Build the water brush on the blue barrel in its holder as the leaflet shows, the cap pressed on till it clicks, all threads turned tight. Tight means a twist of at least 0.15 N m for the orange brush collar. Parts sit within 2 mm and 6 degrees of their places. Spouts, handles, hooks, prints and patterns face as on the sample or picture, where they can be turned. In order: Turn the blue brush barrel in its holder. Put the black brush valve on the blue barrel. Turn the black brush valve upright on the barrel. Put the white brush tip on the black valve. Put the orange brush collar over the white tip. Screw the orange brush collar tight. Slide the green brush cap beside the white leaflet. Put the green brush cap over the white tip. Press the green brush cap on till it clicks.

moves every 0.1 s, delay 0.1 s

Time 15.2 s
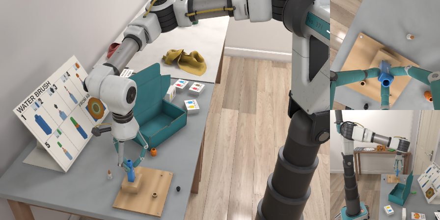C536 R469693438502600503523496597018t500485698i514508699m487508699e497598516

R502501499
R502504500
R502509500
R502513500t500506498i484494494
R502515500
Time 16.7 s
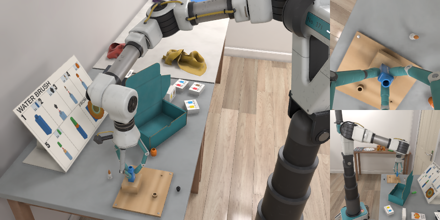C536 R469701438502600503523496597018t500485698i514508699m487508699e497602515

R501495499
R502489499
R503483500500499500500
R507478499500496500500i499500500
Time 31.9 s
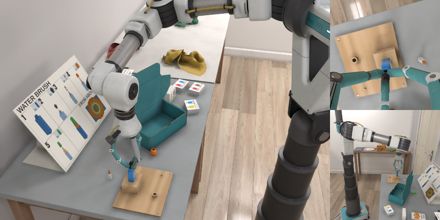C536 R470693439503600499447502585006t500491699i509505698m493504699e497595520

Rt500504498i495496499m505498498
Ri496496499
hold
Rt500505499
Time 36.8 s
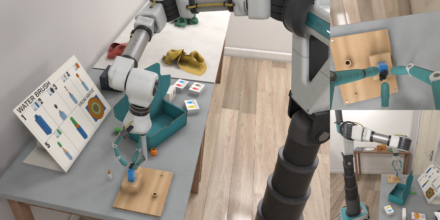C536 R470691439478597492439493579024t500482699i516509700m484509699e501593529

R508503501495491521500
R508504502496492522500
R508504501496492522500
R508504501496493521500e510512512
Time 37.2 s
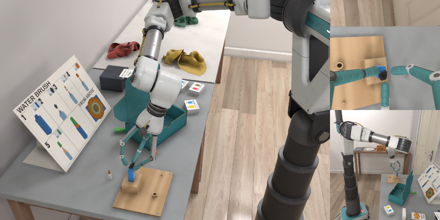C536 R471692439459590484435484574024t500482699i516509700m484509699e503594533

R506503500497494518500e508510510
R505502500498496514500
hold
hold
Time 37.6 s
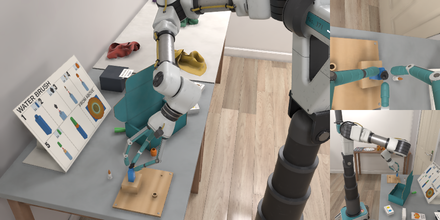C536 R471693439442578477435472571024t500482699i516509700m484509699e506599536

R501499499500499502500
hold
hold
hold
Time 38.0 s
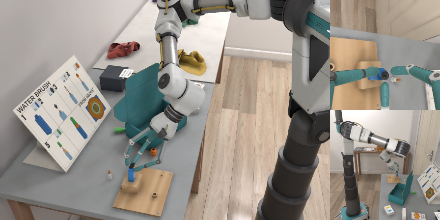C536 R471693439440577477435471570024t500482699i516509700m484509699e506599536

Rt500504500i496497500m504498500
hold
Ri496498500m504498500
Rt500504501i495498500m504498500
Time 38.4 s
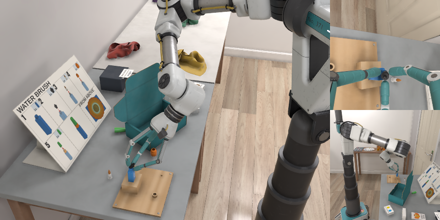C536 R471693439440577477435470570015t500486699i512507700m488507699e506599536

Ri495498500m504498500
Rt500504500i499500500m504497500
Rt500503498i496497498m503497498
Rt500506497i492495496m507495496
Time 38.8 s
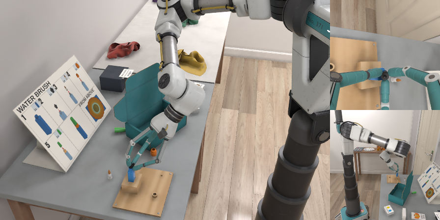C536 R471693439440577477435471570011t500488700i511506700m490506700e506599536

Rt500504498i493496497m505497497
Ri495497498
R501498499500500499500
R502496499500500498500
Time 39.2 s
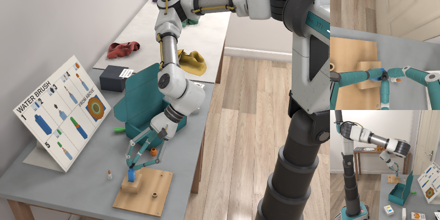C536 R472693439441577477435471570011t500488699i510506699m490506699e506599536

R501495500502501495500
R500493499503501491500
R498492498505501487500
R497492497506500484500
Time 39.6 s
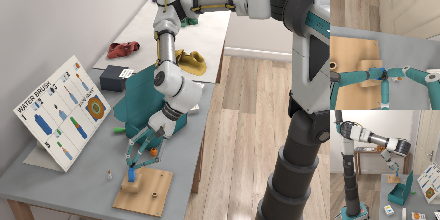C536 R472692439445581479434473570011t500488699i510506699m490506699e505597536

R495493497507500482500
R495494497507501480500
R494494496507501479500
R494494496507501479500
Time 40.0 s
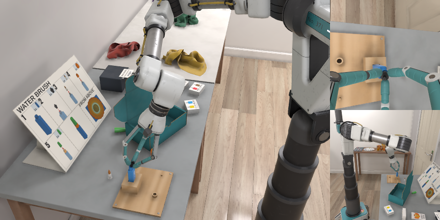C536 R471691439465593487429483568011t500488699i510506699m490506699e501591531

R494495496507501479500
R493495495507501480500
R493495495508501480500
R494496496507501480500
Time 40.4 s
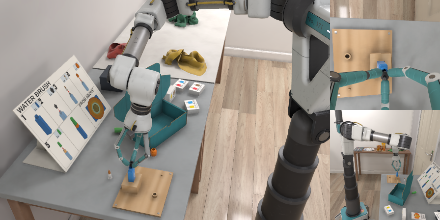C536 R470691439484599494427493568011t500488699i510506699m490506699e499590526

R495496496507500483500
R497497497505500486500
R499497498503500491500
hold
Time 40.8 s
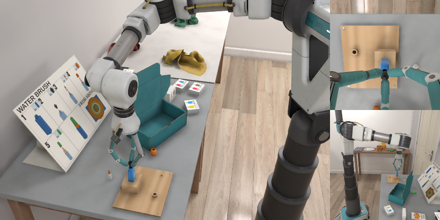C536 R469690438504600501427502568011t500488699i510506699m490506699e496591517

hold
R501499499
hold
hold
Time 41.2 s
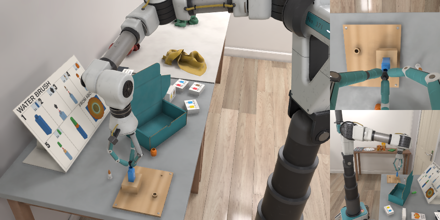C536 R469690438506600502427503569011t500488699i510506699m490506699e495591517

R501501499501500500500
R501503499
R501505498
R501507498501500501500
R502506499
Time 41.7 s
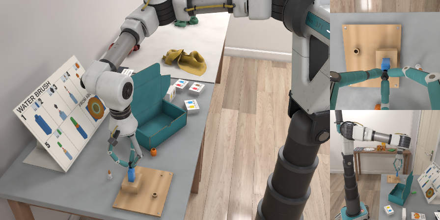C536 R469691438506600503427503569011t500488699i510506699m490506699e495592516

R502505500
hold
hold
hold
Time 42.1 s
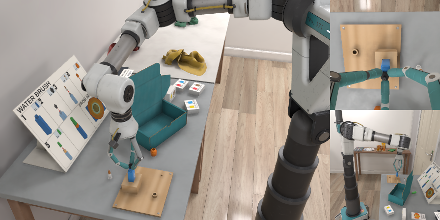C536 R469693438505600503427502569011t500488699i510506699m490506699e495593515

hold
Rt500502499i497498499m503499499
Rt500500501i500500501m500500501
Rt500499500i501501500m499500500
Rt500498500i501501500m499501500
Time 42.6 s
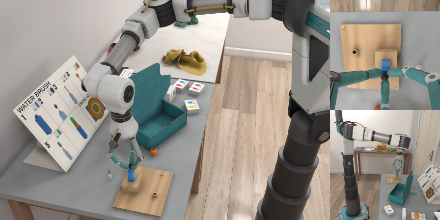C536 R469693438505600503427502569012t500487700i510506700m489507699e495593515

R501499499i501501499m499501499
hold
R501498499t500499500i502501500m499500500
R501497499
R502495499499500501500t500499500m499500501e500495503
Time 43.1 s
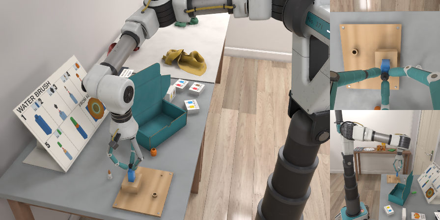C536 R469693438505600503427502569017t500485699i512508699m488507699e495593515

R503493500498500503500i501500500
R503492501498500504500m499500500
R503491501498500504500m499500500
R503493500498500503500
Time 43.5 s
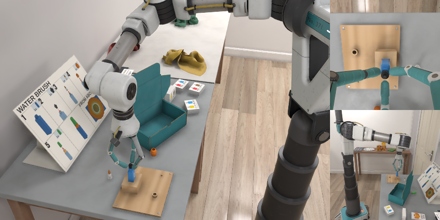C536 R470691439502600501427501568018t500485699i513508699m487508699e496590518

hold
hold
hold
hold
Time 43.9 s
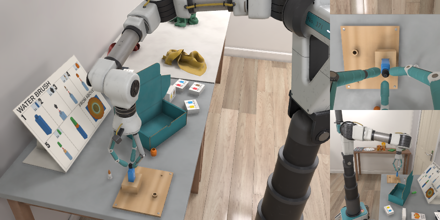C536 R470690439500600500427500569018t500485699i513508699m486508699e496590519

Rt500504500i496498500m504498500
hold
Rt500504500i496498500m504498500
Rt500504500i496498500m504498500
Rt500504500i496498500m504498500
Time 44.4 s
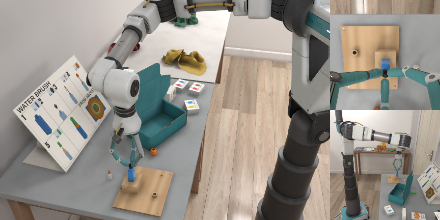C536 R470690439500600500427500569007t500490699i508505699m491505699e496590519

Rt500504500i496498500m504498500
Rt500499500i500499500m501500500
Rt500504498i495496497m506497497
Rt500505498i493496497m507496497
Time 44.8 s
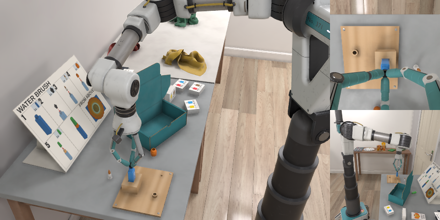C536 R470690439500600500427500569004t500491699i507504699m493504699e496590519

hold
R501499499
R501500499
R501502499
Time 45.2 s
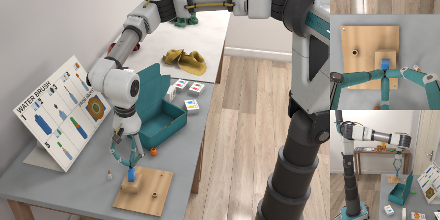C536 R470690438500600500427500569003t500492699i507504699m494504699e496590519

R501505499
R501508499
R501509499
R501511500
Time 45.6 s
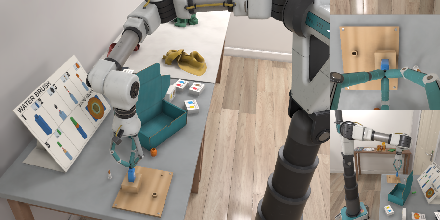C536 R469692438500600500427500569003t500492699i507504699m493504699e496591518

R501511500
R502512500
R502515500501500500500
R502516500
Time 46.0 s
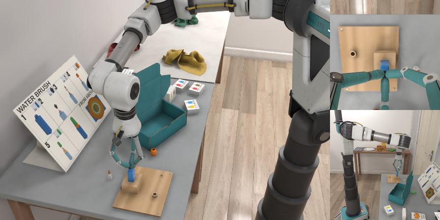C536 R469692438500600500427500569003t500492699i506504698m493504698e496591518

R502517500
hold
R502516500
R502513500
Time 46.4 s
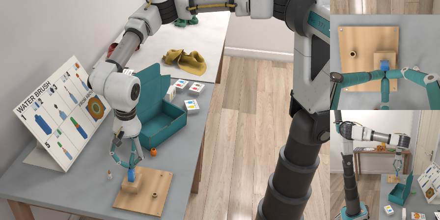C536 R469692438499600500427499569003t500493698i506505698m493505698e496591517

R502508501
R502504501
R502501500
R502499500
hold
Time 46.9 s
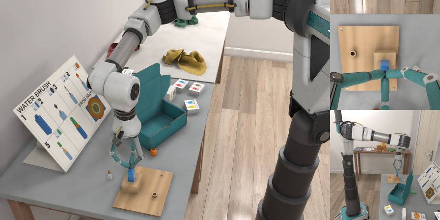C536 R469692438500600501427500569003t500492699i506504699m493504699e496591518

hold
hold
Rt500502499i497498499m503498499
Rt500501500i499500500m499500500
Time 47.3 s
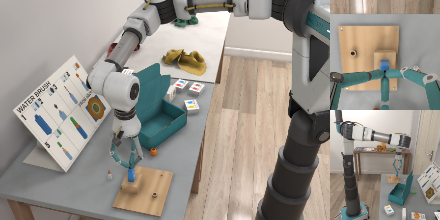C536 R469692438500600501427500569004t500491699i507504699m492505699e496591518

Rt500499500i501501500
Rt500498500i502501500m498501500
Rt500497500i502501500m498501500
Rt500497500i503501500m497502500
Rt500492500i509505500m493504500
Ri509505500
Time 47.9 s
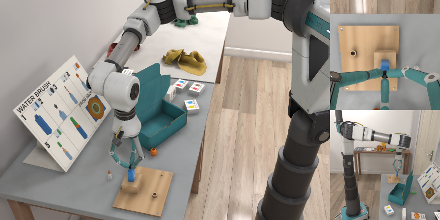C536 R469692438500600501427500569011t500488699i510506699m489506699e496591518

Ri505503500
hold
R501497499
R501495499
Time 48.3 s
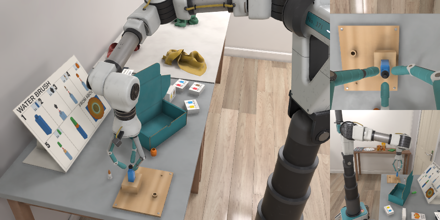C536 R469692438500600501427500569025t500482699i517510699m484509699e496591518

R498491501500498500500
R494486503500495500500
R487484507500492500500
R479485512500488500500
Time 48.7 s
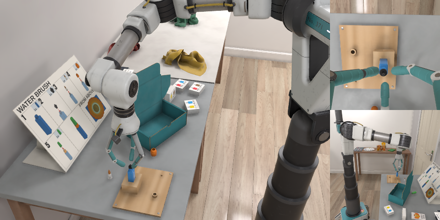C536 R467689439500600500424500565025t500482699i517510699m484509699e496589519

R471492516500484500500
R465502519500481500500
R464515519500479500500
R467528518500478501500
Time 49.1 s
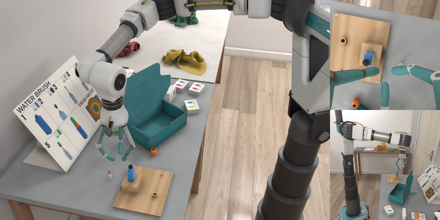C536 R457689445501600500413500550025t500482699i517510699m484509699e496589520

R474535514500479501500
R482537511500481501500
R488532507500485501500
R493525504500489501500
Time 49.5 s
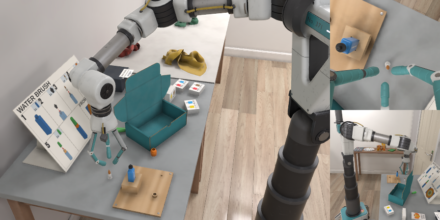C536 R449700449500600500405500530025t500482699i517510699m484509699e497595518

R497516502500493501500
hold
hold
hold
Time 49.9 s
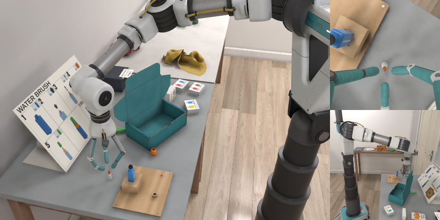C536 R448705450500600500403500524025t500482699i517510699m484509699e497597517

hold
R502503499
R502507499
R503514499
R502520500
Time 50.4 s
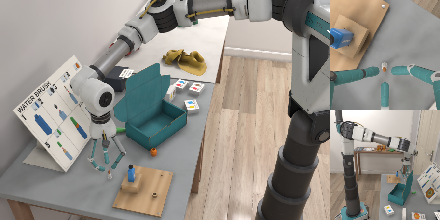C536 R448706450500600500403500524025t500482699i517510699m484509699e497599516

R502525500
R501526500500500500500
R502522499
R501516499
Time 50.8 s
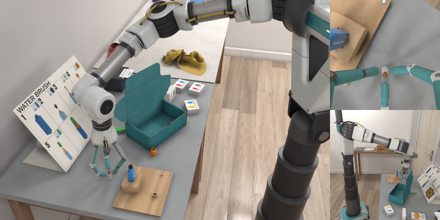C536 R449714450500600500403500524025t500482699i517510699m484509699e497603514

R501509499
hold
hold
hold
